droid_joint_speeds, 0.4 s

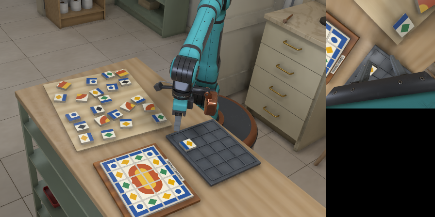R joints -28 7 96 -1 78 -101, 645 294 933, 0 1 -100, -77 -64 0, 53. Camera 1524 989 1824, -60 -53 -60, -71 70 9

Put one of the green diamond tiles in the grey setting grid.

[0.19, -0.14, 0.18, -0.01, -0.04, 1.21, 0.52]
